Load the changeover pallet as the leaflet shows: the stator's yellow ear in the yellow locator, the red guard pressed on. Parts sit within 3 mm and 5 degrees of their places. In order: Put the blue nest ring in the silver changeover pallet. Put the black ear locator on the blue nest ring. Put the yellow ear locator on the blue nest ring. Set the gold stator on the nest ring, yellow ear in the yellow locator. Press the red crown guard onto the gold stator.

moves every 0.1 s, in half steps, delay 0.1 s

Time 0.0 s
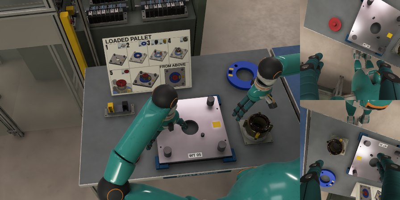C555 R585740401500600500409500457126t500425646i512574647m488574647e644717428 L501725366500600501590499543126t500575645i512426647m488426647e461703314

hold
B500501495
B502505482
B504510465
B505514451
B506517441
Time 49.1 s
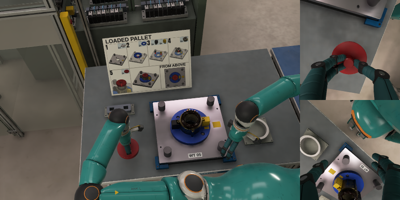C555 R567763375501600499435500424108t500437645i512562647m488561647e631718411 L459782385501600500527500404015t500516644i512483645m488484645e441718312

L533486515
L552478522
L567472527
L578466533502500501500
L585464536
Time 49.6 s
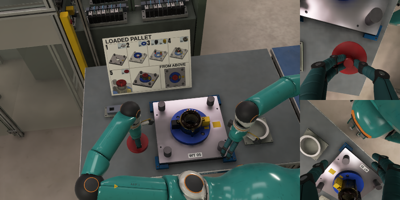C555 R567763375501600499435500424108t500437645i512562647m488561647e631718411 L474776391501600500527500404015t500516644i512483645m488484645e440719324

L589464536
L589468536
L588472538500500500500e522494594
L591478537
L593482538
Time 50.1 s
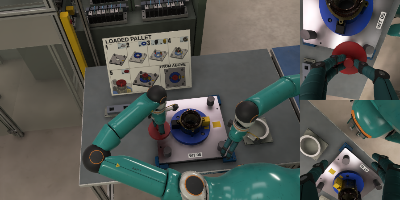C555 R567763375501600499435500424108t500437645i512562647m488561647e630718411 L499767401500600500527500404015t500516644i512483645m488484645e445718350

L593490538
L591494537502500501500
L587498535e552494578
L572500530e551490562
L558500523e539498547
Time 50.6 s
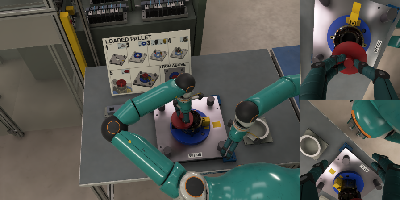C555 R567763375501600499435500424108t500437645i512562647m488561647e630718411 L523766411500600500527501404015t500516644i512483645m488484645e459717373

L539502515e528502532
L524502510e520498519
L511502505
L504498502
hold
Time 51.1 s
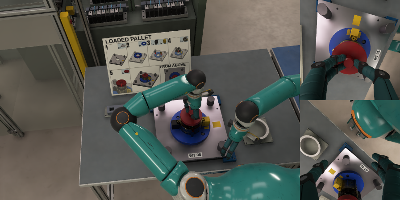C555 R567763375501600499435500424108t500437645i512562647m488561647e631718411 L529766414500600501527501404015t500516644i512483645m488484645e463717378

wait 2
L499510497504500500500
L499520497505500498500t500479490i500520492
L499524497
L500526500
L500524500
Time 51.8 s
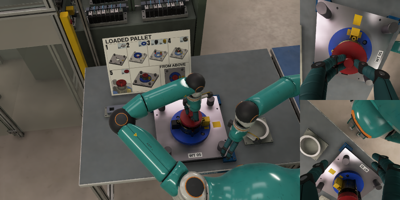C555 R567763375501600499435500424108t500437645i512562647m488561647e631718411 L529770413501600503527503404015t500516644i512483645m488484645e462719378

L500522500
L500520500502500501500
L500524500
L500524500t500478489i500519493
hold
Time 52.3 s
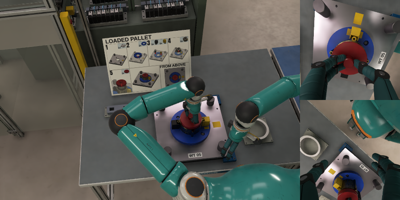C555 R567763375501600499435500424108t500437645i512562647m488561647e631718411 L529773413501600505527505404015t500515643i512483645m488484645e462720378

hold
L499522502
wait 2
L499516502
L499508502
L499502502
L500496500
L500496500
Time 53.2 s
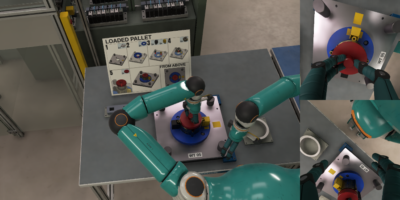C555 R567763375501600499435500424108t500437645i512562647m488561647e631718411 L529773413500600504527504404015t500516643i512483646m488484645e462720378

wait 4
L500498500t500488495i500510497m500509497
L500500500t500499500i500501500m500501500
Lt500501500i500499500m500499500
Lt500502500i500497500m500497500
Lt500503500i500497500m500497500
L500498500t500499499i500501499m500501499
L500484500t500508500i500493500m500492500
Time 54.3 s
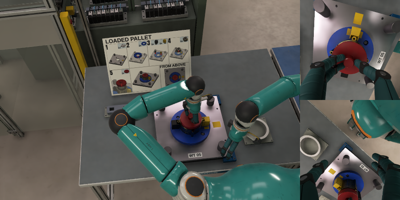C555 R567763375501600499435500424108t500437645i512562647m488561647e631718411 L529772413500600504527504404022t500519644i512479646m488481646e462720378

L500464500t500518501i500484500m500483500
L494446499t500519502i500483501m500482501
L483436494
L463434485e481474466
L444438478e469476451
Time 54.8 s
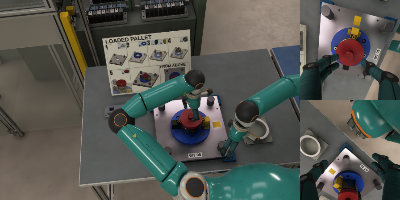C555 R567763375501600499435500424108t500437645i512562647m488561647e631718411 L526759412500600504527504404056t500537646i512464647m488464647e460714374

L442448477t500501500e470486453
L453462483t500501500m500499500e476492463
L466476487e484496474
L479484494i500499500e490498484
L488492496e496500494
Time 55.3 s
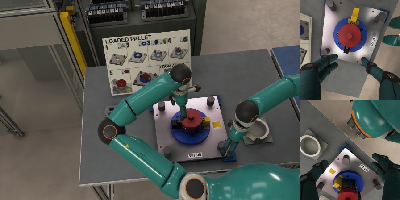C555 R567763375501600499435500424108t500437645i512562647m488561647e631718411 L513748407501600504527504404059t500539646i512463647m488462647e454712364

Le501496498
hold
hold
hold
hold
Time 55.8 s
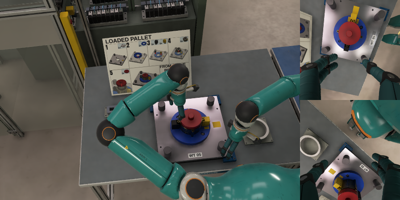C555 R567763375501600499435500424108t500437645i512562647m488561647e631718411 L512748407500600504527504404059t500539646i512462647m488462647e454712364

hold
hold
hold
hold
hold
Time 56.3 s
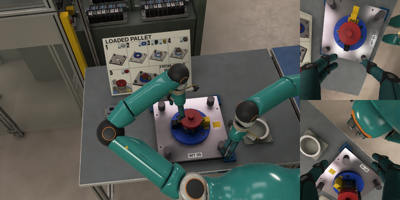C555 R567763375501600499435500424108t500437645i512562647m488561647e631718411 L512748407500600504527504404059t500539646i512462647m488462647e454712364

done
